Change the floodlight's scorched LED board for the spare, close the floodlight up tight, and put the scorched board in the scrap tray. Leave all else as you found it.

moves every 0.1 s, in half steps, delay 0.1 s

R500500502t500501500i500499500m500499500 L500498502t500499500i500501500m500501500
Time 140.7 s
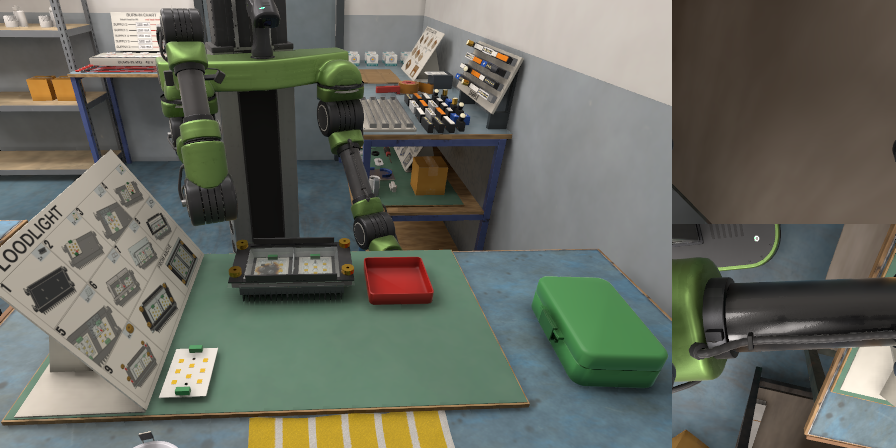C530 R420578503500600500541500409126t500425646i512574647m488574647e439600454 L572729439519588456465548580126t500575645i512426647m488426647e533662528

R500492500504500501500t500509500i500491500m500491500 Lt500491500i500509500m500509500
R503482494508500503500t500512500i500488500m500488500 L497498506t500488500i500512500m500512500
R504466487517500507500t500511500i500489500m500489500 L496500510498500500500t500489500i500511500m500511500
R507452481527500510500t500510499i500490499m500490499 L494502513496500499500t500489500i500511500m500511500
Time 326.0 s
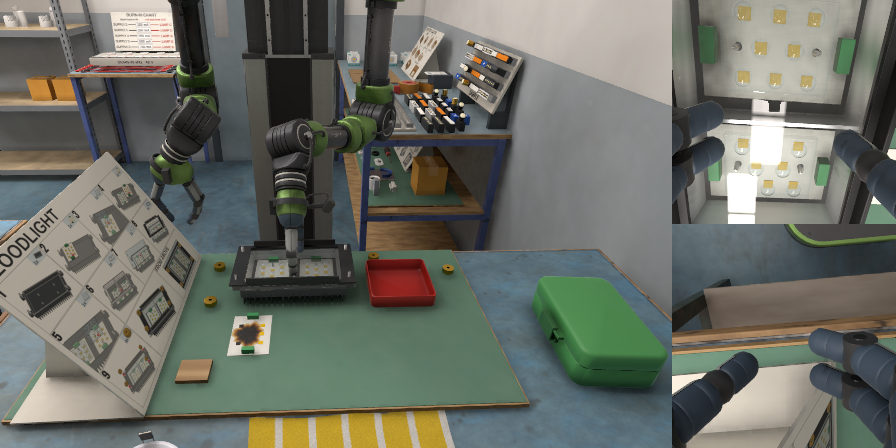C530 R415620471500600500600500506029t500476645i512523647m488522646e410573554 L483624435501600496504496400061t500537645i512459646m488459646e528579527

Lt500495500i500512500m500512500
Lt500495500i500511500m500511500
Lt500493498i500504499m500504499
Lt500480493i500512497m500512497
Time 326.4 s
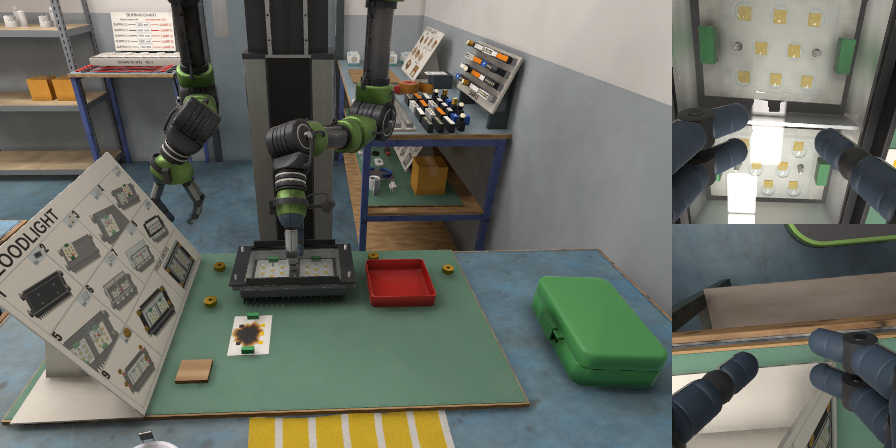C530 R415620471500600500600500506029t500476645i512523647m488522646e410573554 L483624435501600496504496400037t500527645i512473646m488473646e528579527

Lt500497500i500502500m500502500
Lt500491497i500510498m500510498
Lt500510504i500498502m500498502
L499500504
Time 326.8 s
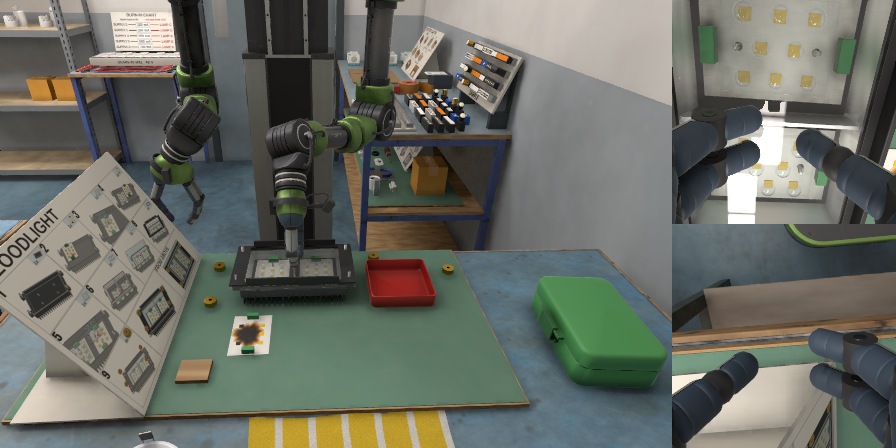C530 R415620471500600500600500506029t500476645i512523647m488522646e410573554 L483624435501600496504496400020t500516643i512479645m488479645e528579527

L501500506
L501498508
L501496508i500499500m500499500
L499484506
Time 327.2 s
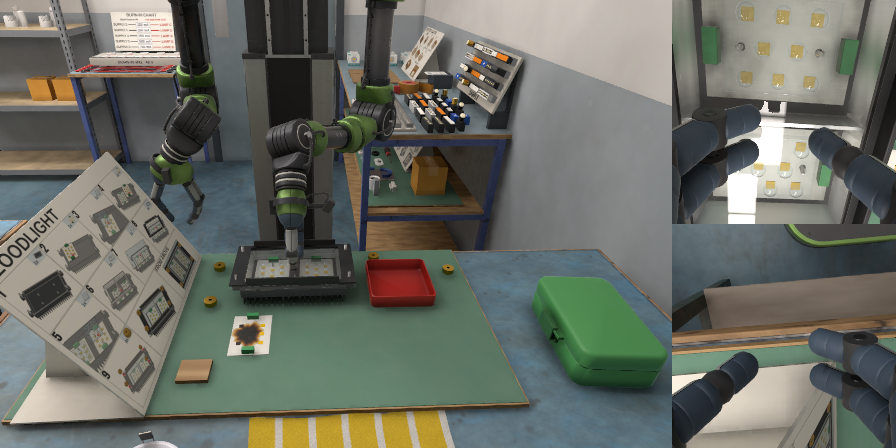C530 R415620471500600500600500506029t500476645i512523647m488522646e410573554 L483624436501600496504496400029t500524646i512478647m488478647e528579527

L499472504
L500464502
L502468502
L502478502
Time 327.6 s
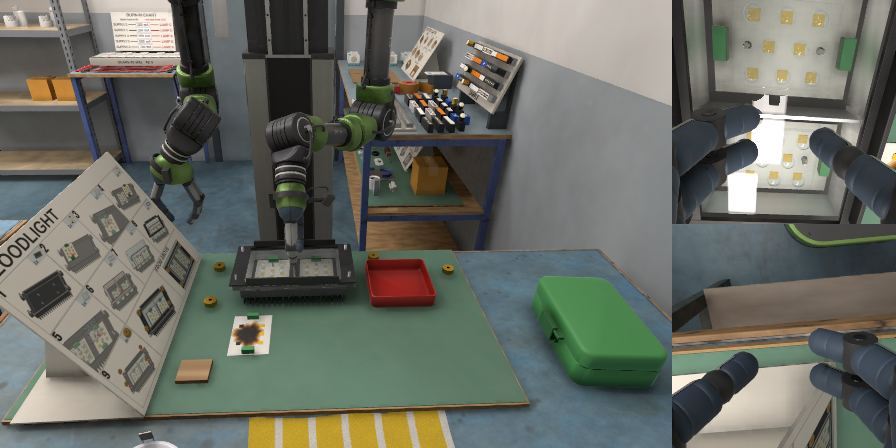C530 R415620471500600500600500506029t500476645i512523647m488522646e410573554 L483620436501600496505496400029t500524646i512477647m488477647e528579527

hold
hold
hold
hold
hold
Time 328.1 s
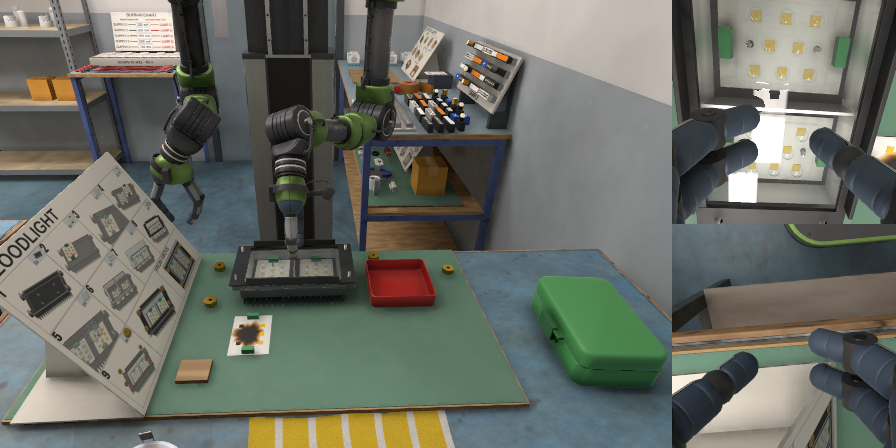C530 R415620471500600500600500506029t500476645i512523647m488522646e410573554 L483618436501600496504496400030t500524646i512477647m488477647e528579527

R500500502e500494500 Le500494502
Re500486502 Le502486502
Re500478502 L500500502e502480502
R502502502e500474502 Le503474505
Re500470502 Le503470505
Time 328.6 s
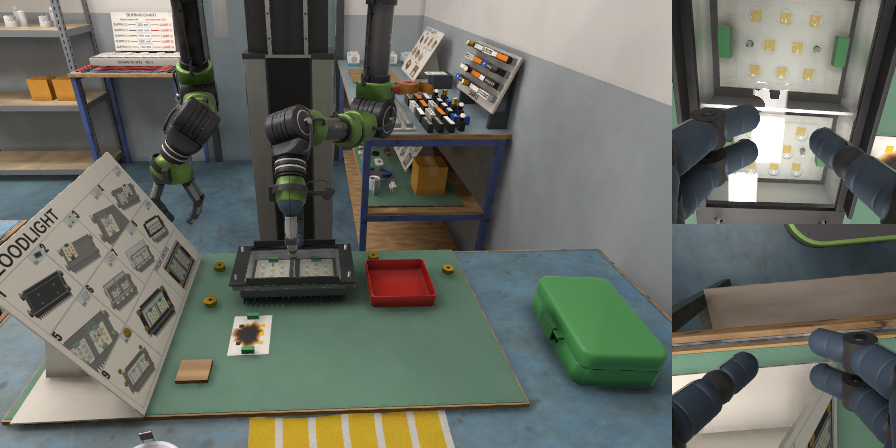C530 R415620471500600500600500506029t500476645i512523647m488522646e410571555 L483617436501600496505496400030t500524646i512477647m488477647e528577527

Re500466502 Le503466505
Re500462500 Le503462505
Re500458500 Le503458505
Re500454498 L500500500e501454504
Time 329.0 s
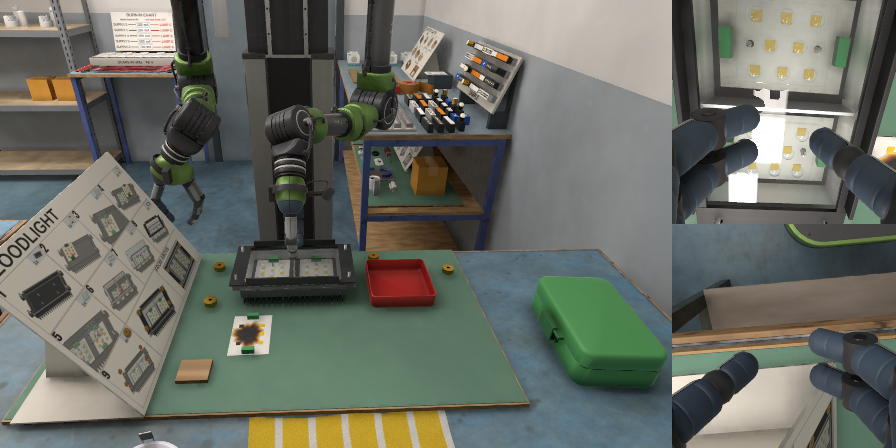C530 R415620471500600500600500506029t500476645i512523647m488522646e409565555 L483618436501600496504496400030t500524646i512477647m488477647e528571528

Re502452498 Le502450502
Re503450496 Le502450502
Re503450496 Le502450502
Re503452494 L502500502e500450500
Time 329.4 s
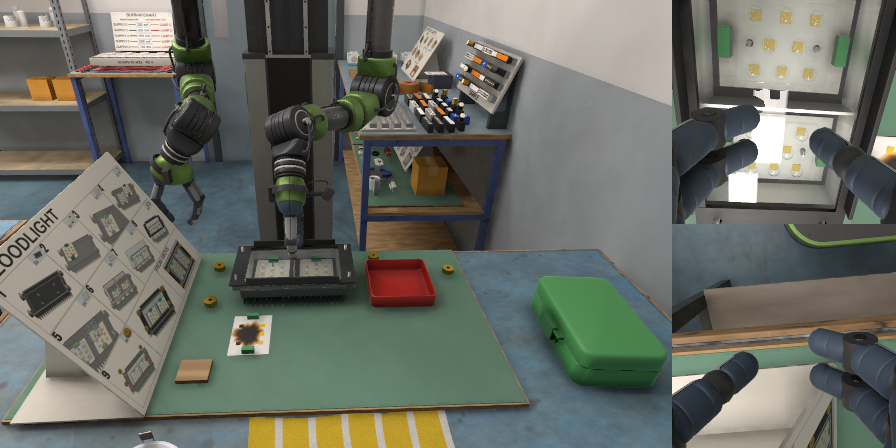C530 R415620471500600500600500506029t500476645i512523647m488522646e410557554 L483618436501600496504496400030t500524646i512477647m488477647e529563528

Re503452494 Le500450500
Re503452492 Le498450498
Re503452492 Le497450495
Re504452490 Le497450495
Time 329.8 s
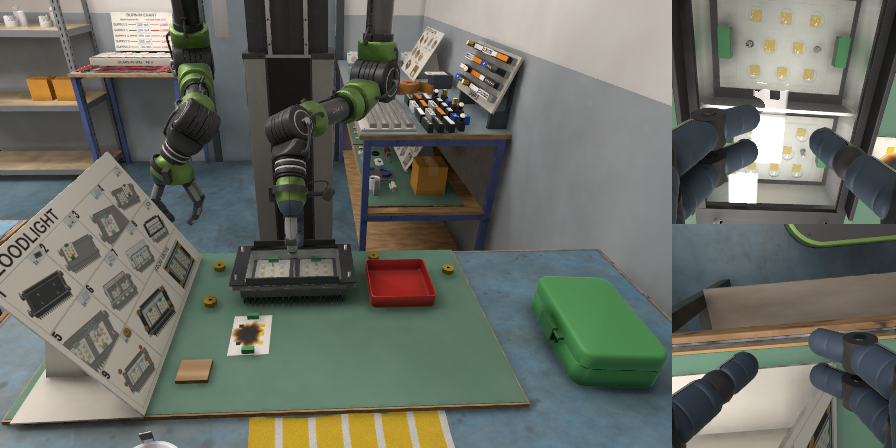C530 R415620471500600500600500506029t500476645i512523647m488522646e410549553 L483618436501600496505496400030t500524646i512477647m488477647e528554528

Re504454490 Le497450493
Re504454488 Le495450493
Re504454487 L500498502e495450491
Re504454487 Le493448491
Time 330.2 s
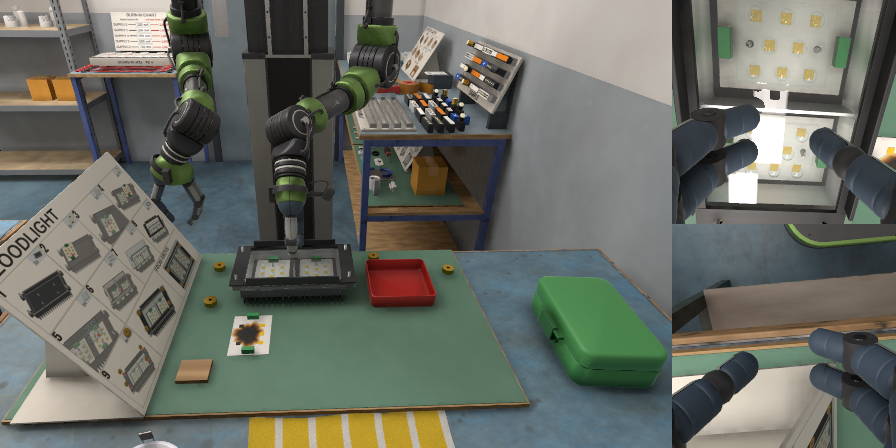C530 R415620471500600500600500506029t500476645i512523647m488522646e410540552 L483618436501600496505496400030t500524646i512477647m488477647e528545527

R500496502e504460488 Le493456491
Re504468490 Le495464493
Re503476492 L502498502e497474495
Le497480495
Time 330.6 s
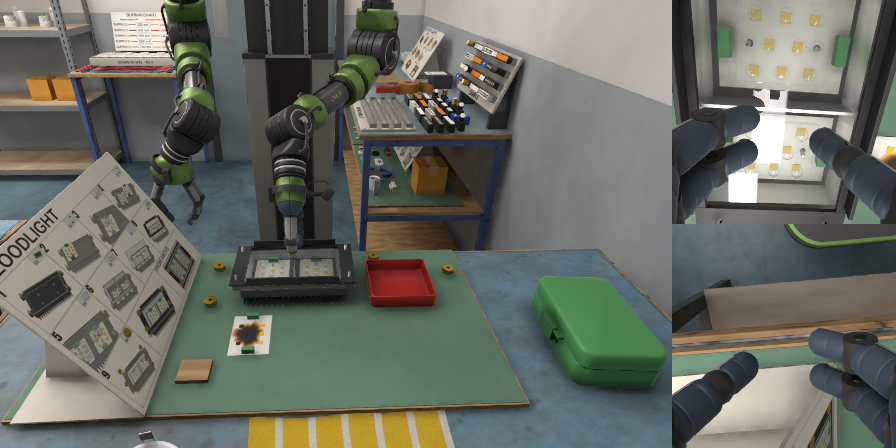C530 R415620471500600500600500506029t500476645i512523647m488522646e411533549 L483618436501600496505496400030t500524646i512477647m488477647e526537525

hold
hold
hold
hold
R516498488500528500500 L526498504500472500500
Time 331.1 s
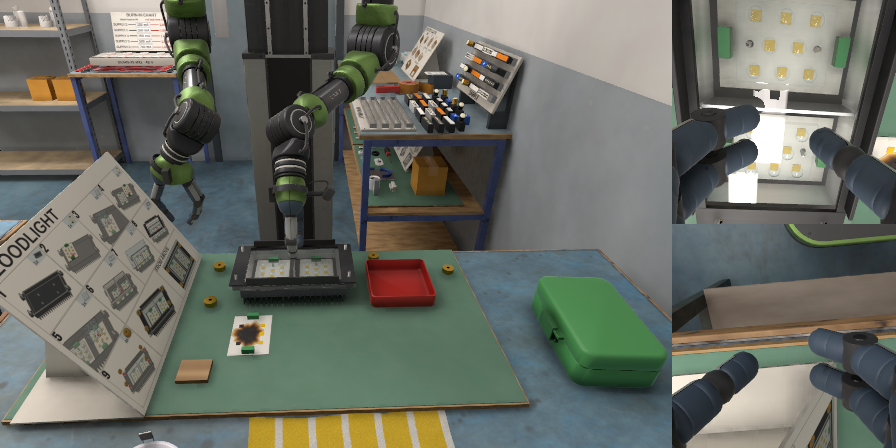C530 R415620470500600500600500506029t500476645i512523647m488522646e411531548 L483618436501600496504496400030t500524646i512477647m488477647e526534524

R533498473500560500500 L555498509500442500500
R554498454500594500500 L587498512500408500500
R566498442500616498500 L607498514500386500500
R574502435500628498500 L619498514500372500500
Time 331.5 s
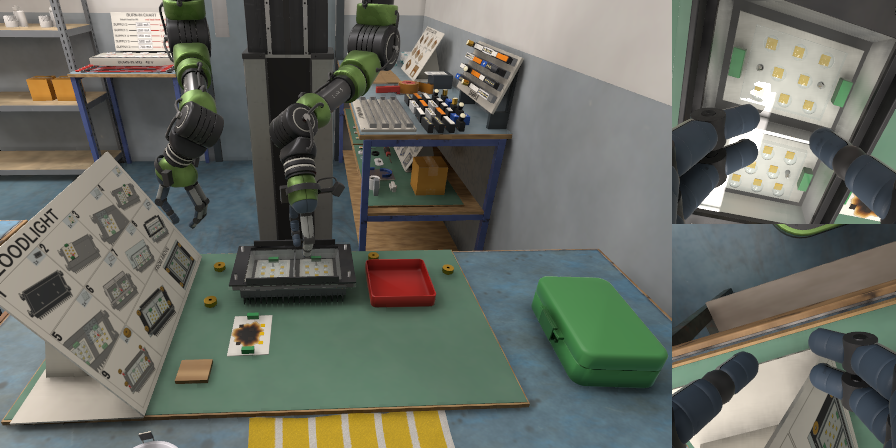C530 R419620467500600499597500476029t500476645i512523647m488522646e413533540 L491618437501600497533497405030t500524646i512477647m488477647e527535525

R574508435500632498500 L623498514500368500500
R569524440502628498500 L623498514500368500500
R562536445502618498500 L623498516500368500500
R550538458502596498500 L623498518502368500500
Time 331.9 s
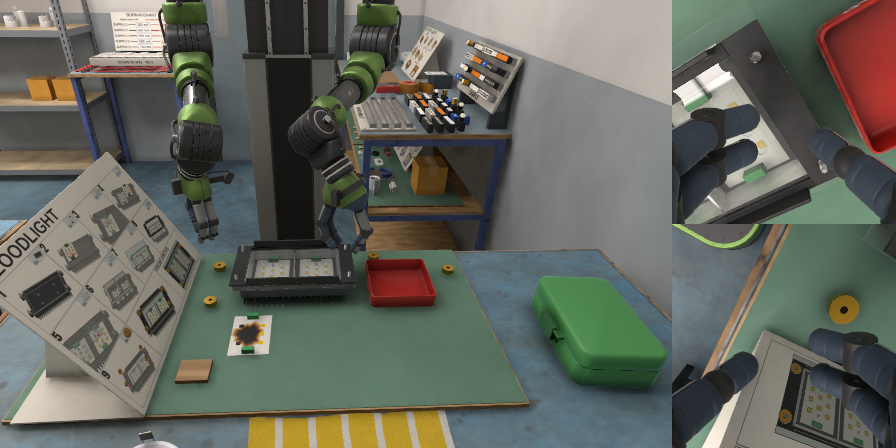C530 R432622455500600498553498415029t500476645i512523647m488522646e420534519 L512618440502600498590498456030t500524646i512477647m488477647e527534524

R538530468502570498500 L623500518502366500500
R521518483502540498500 L623508518502366500500
R509508493 L623516516500368500500
R502502500500506500500 L625524517500368500500
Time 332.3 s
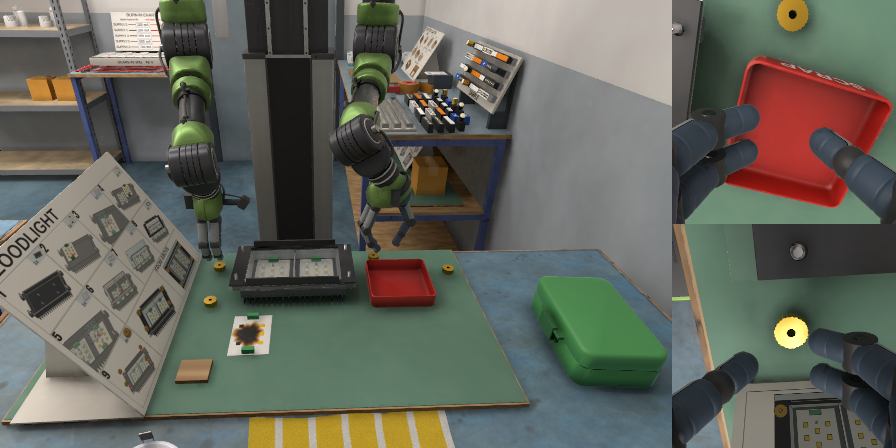C530 R440628449500600500507500400029t500476645i512523647m488522646e422533506 L533618442501600500594499534030t500524646i512477647m488477647e527534517

L623530516500370500500
L617534517502376500500
L605536515500388500500
L583530514500410498500
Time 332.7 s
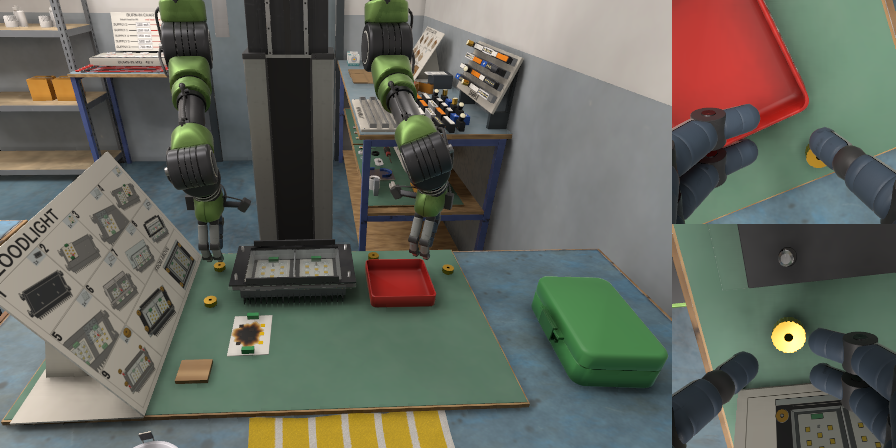C530 R440629448500600500504500400029t500476645i512523647m488522646e423533505 L555624445500600500541500591030t500524646i512477647m488477647e533532506

R500498502 L561522510500434498500
L535510508500462498500
L515502505500482500500
L502498502
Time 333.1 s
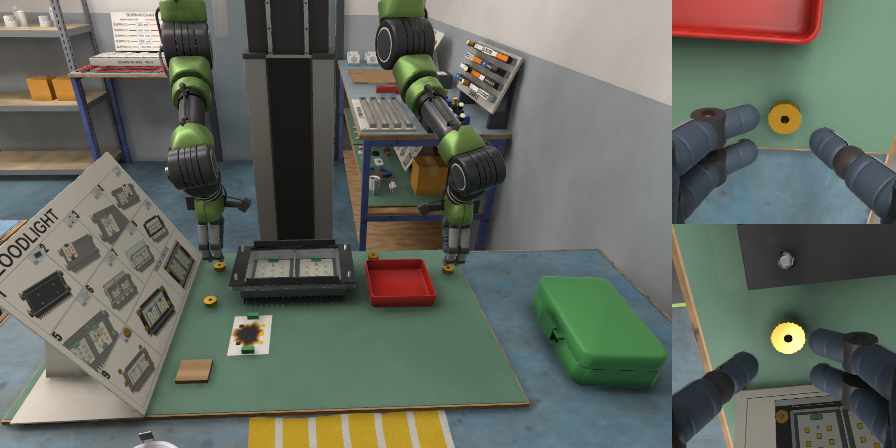C530 R440628448500600500505500400029t500476645i512523647m488522646e423533505 L567628447500600501497499600030t500524646i512477647m488477647e540529499

hold
hold
hold
hold
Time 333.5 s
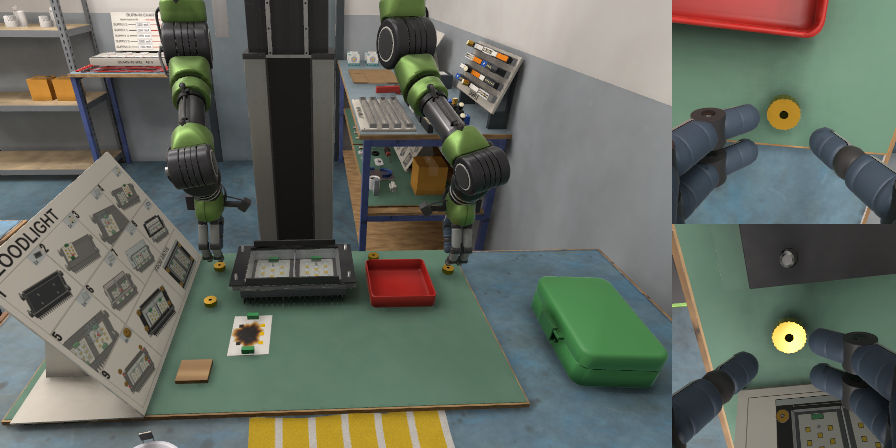C530 R440628448500600500505500400029t500476645i512523647m488522646e423533505 L568628447500600501494499600030t500524646i512477647m488477647e541529498

hold
R498500502
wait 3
R502516498 L497518504498500500500t500499500i500501500m500501500
R503534496t500504499i500497499m500497499 L497536504e511484471
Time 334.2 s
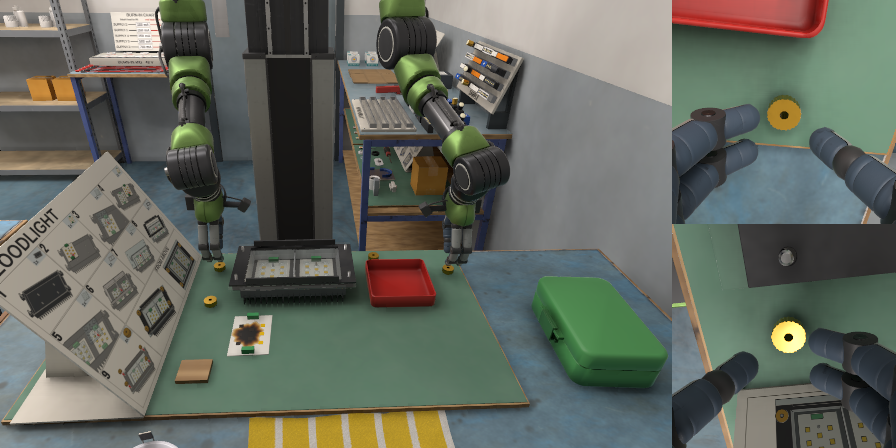C530 R440629448500600500505500400029t500476645i512523647m488522646e422533505 L568628447500600501494499600030t500524646i512477647m488477647e541529498

R503544496t500501500i500499500m500501500 L497546504e517478458
R500540498t500505499i500496499m500497499 L500540500e518474452
R500526502t500499501i500500501m500501501 L500526502e514482466
R499512504
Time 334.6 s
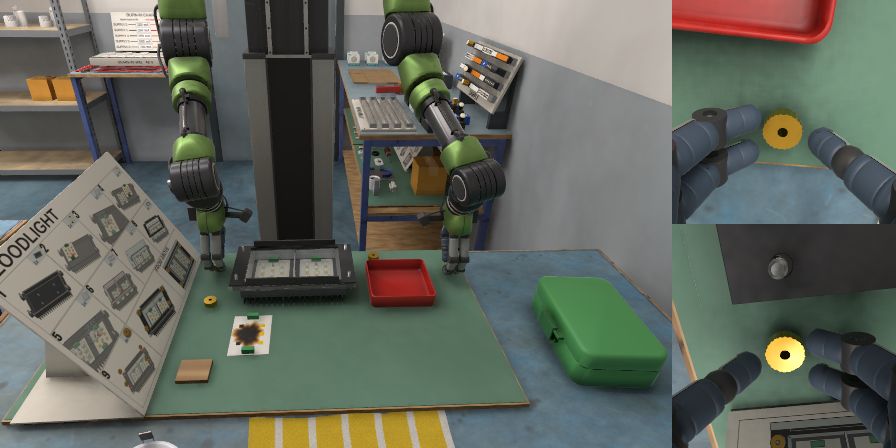C530 R440635447500600500505500400026t500478645i512521646m488522646e424531499 L567635447500600500494500600028t500523646i512478647m488478647e543526492

hold
Rt500499500i500501500 L497498504
hold
hold
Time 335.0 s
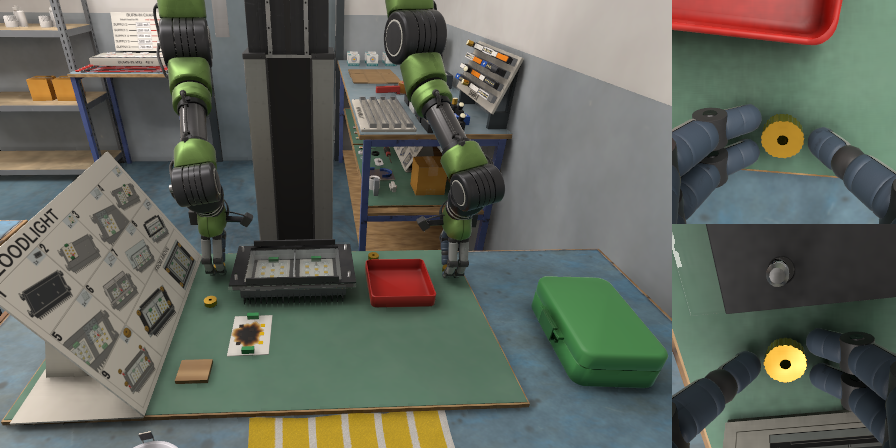C530 R440637448500600500505500400028t500477646i512522647m488522647e424530498 L567637447500600500494500600028t500523646i512478647m488478647e544525491

L500498500
hold
Rt500505500i500495500m500494500 Lt500494500i500505500m500505500
hold
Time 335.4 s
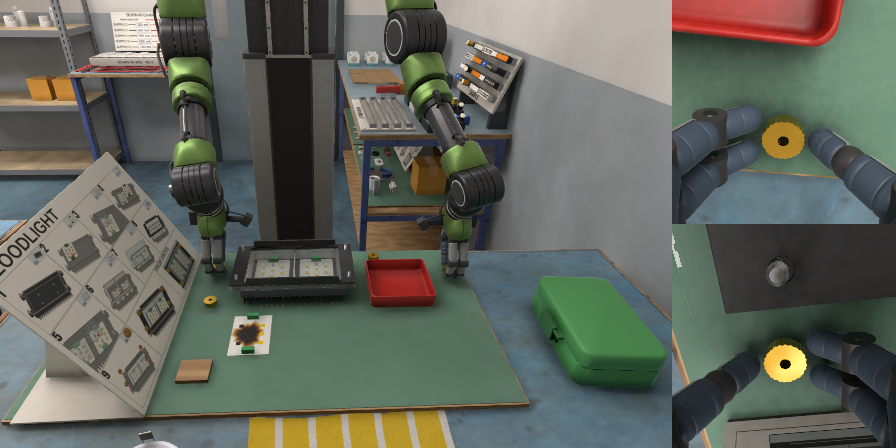C530 R440637448500600500505500400028t500477646i512522647m488522647e424530498 L567637447500600500494500600028t500523646i512478647m488478647e544525490

Rt500505500i500495500m500494500 Lt500494500i500505500m500505500
Rt500502499i500498499m500498499 Lt500499500i500501500m500501500
Rt500507497i500495498m500495498 Lt500495498i500503499m500503499
Rt500511496i500491497m500491497 Lt500491496i500507498m500506498
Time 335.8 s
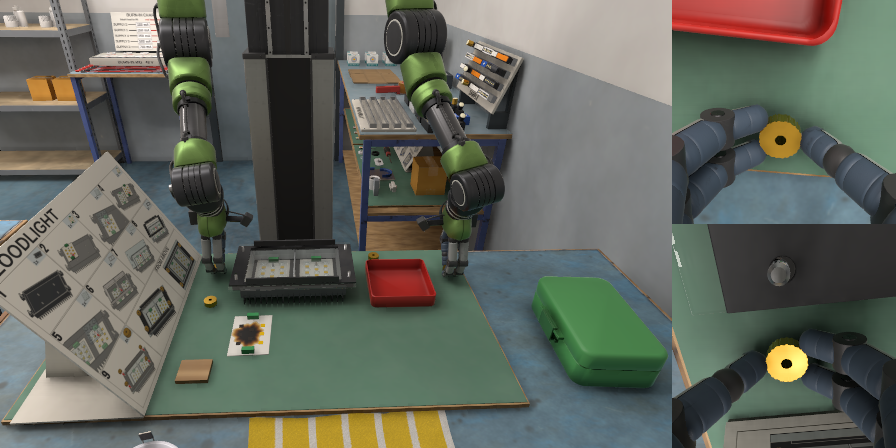C530 R440637448500600500505500400019t500481646i512518647m488517647e424530498 L567637447500600500494500600019t500518646i512482647m488482647e544525491

Rt500511496m500491497 Lt500489495i500509497m500508497
Lm500508497
R500494502t500510496i500491497 L500492502t500489496i500510496m500510496
R500484502m500491497 L498484502i500511496
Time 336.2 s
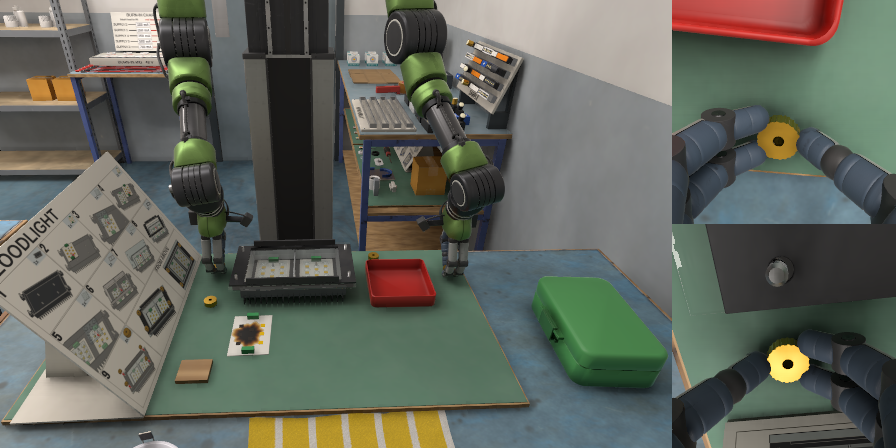C530 R440637448500600500505500400015t500484644i512517646m488516646e424530498 L567637447500600500494500600016t500516644i512483647m488483646e544525490

R500464502498488498500 L490468498498488500500m500510497
R502438502496470497500i500490497 L473450491498466500500
R506418503492442499500t500511496 L450432484498436500500
R512406502490416498500t500512496i500489496m500490496 L429422476498406500500
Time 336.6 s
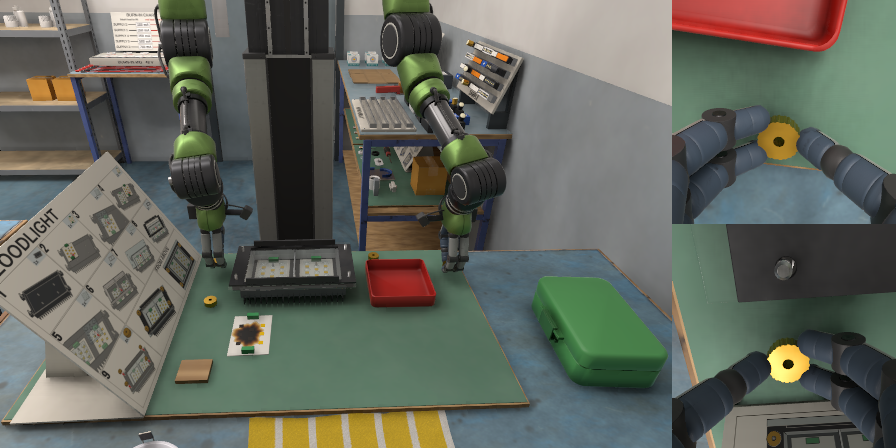C530 R441632448501600499511499401015t500484644i512517646m488516646e423532503 L566633446500600499487501599015t500516644i512483646m488484646e542527495

R516416503492396499500t500513495i500488496m500488496 L414422469498386500500t500488496i500511496m500511496
R518438503498384502500 L406430466498376500500t500487495i500512496m500512496
R518464501501378504500i500488495m500489496 L402446466498372500500t500486495
R518482499503376505500 L402464466498372500500
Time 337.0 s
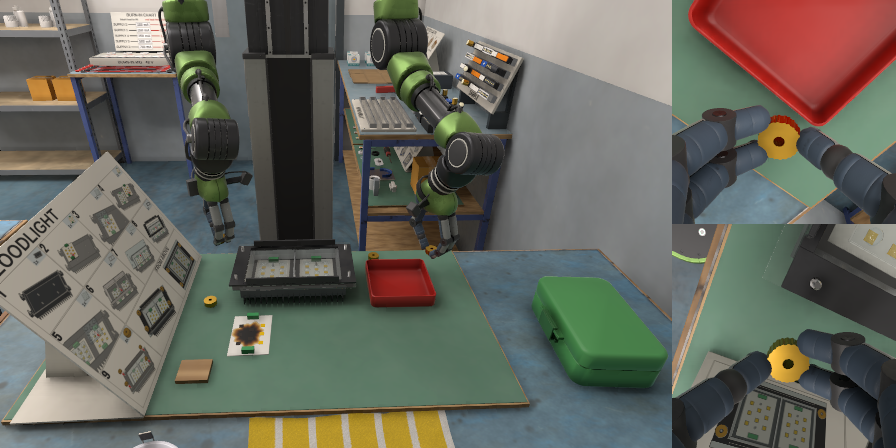C530 R443617448503600495563494423015t500484644i512516646m488515646e422533513 L553620441503600498431503573015t500516645i512483646m488484646e537531505

R516492499504376503500 L400480465498370500500
R516498503502376500500 L400490465498370498500
R516500503500376498500 L400496465498370498500
R516498503500376498500 L402498466498370498500
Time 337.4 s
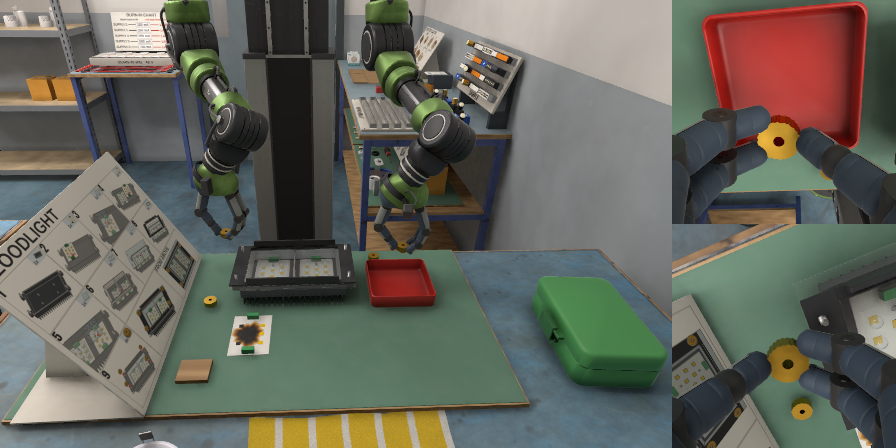C530 R446615447503600500599497487015t500484644i512516646m488515646e421534517 L536615434505600501400505504015t500516645i512483646m488484646e532533514

R518498503500376498500 L404500466498374498500
R518498503500376498500 L413500465498382498500
R518500501501376496500 L424500469496398499500
R518500501503376496500 L439498474496422499500
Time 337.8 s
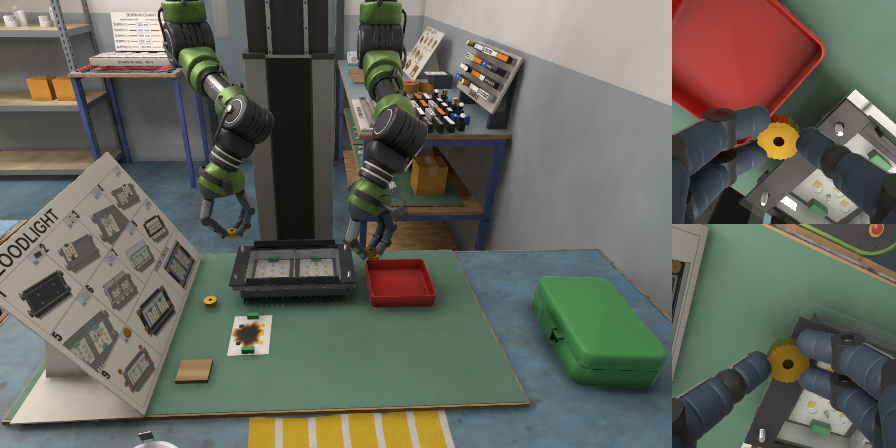C530 R450615448503600504581495559015t500484644i512516646m488515646e417534525 L519615429506600507426509434015t500516645i512483646m488484646e529534520

R516500501502382498500 L460498483496448501500
R516498501500390498500 L479498492
R512498500498408498500
R510498500498428498500
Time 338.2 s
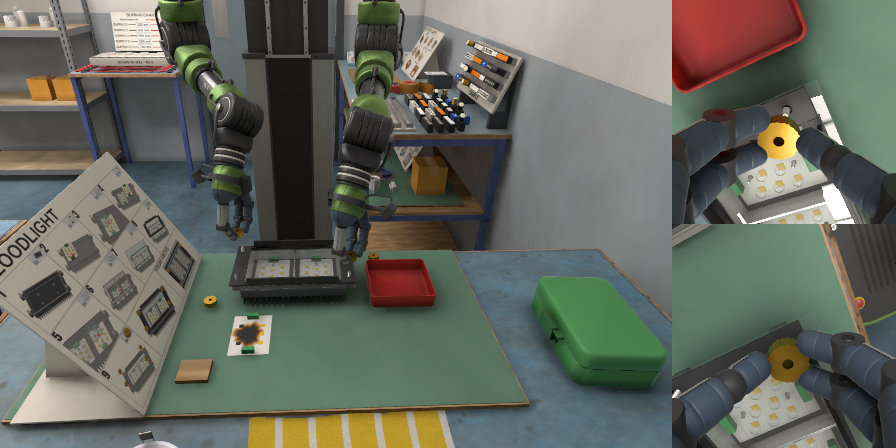C530 R453615447501600508521492598015t500484644i512516646m488515646e413533531 L511615425503600507455507411015t500516645i512483646m488484646e527534519

R506498501498454500500
R504498501500476500500
hold
hold
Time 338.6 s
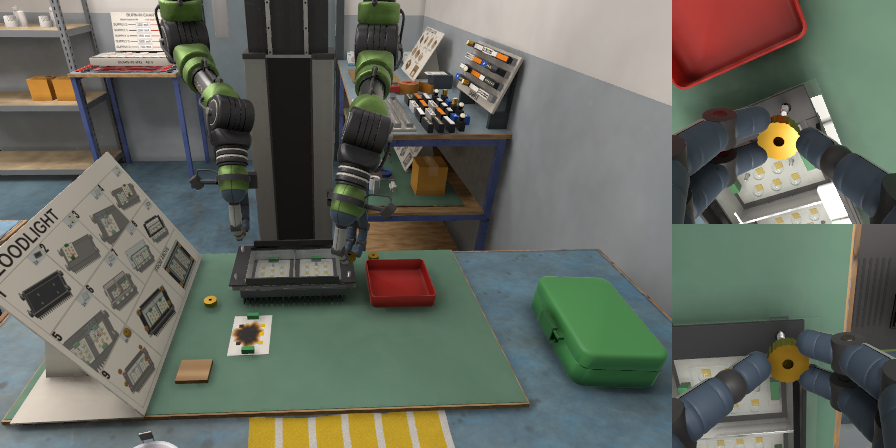C530 R454615447499600507487493599015t500484644i512516646m488515646e413533533 L511615425503600506456507411015t500516645i512483646m488484646e527534520

hold
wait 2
R499500504
R499500506
hold
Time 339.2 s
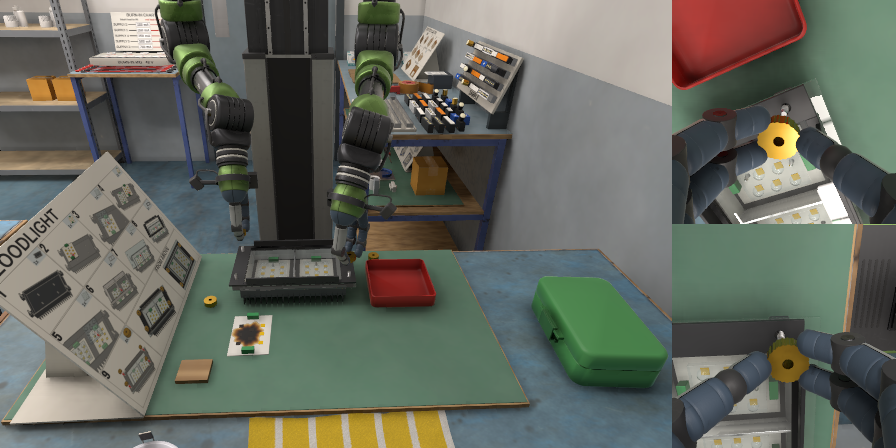C530 R454615447499600507486493599015t500484644i512516646m488515646e413533533 L511615425503600506456507411015t500516645i512483646m488484646e527534520

Lt500487495i500513495m500513495
hold
hold
R502516498 L502518502500498498500
R505534497 L502536502
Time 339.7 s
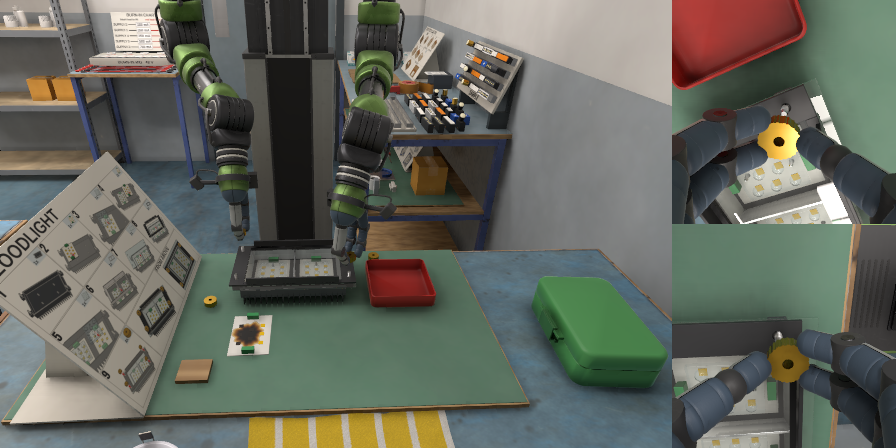C530 R454615448499600507486493599015t500484644i512516646m488515646e412533534 L511615425503600506456507411015t500516645i512484646m488484646e527534520

R505544497 L502546502
R502538498 L500540502
R502522500 L500524502
R500510502
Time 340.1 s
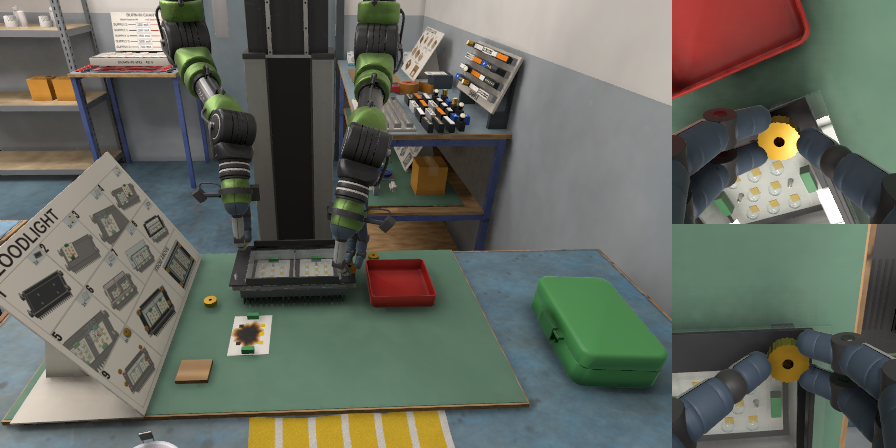C530 R455622447499600507486493599015t500484644i512516646m488515646e414534531 L511622425504600507456508410015t500516645i512484646m488484646e527533517

hold
hold
hold
hold
R499498504498536500500 L501498504500534500500
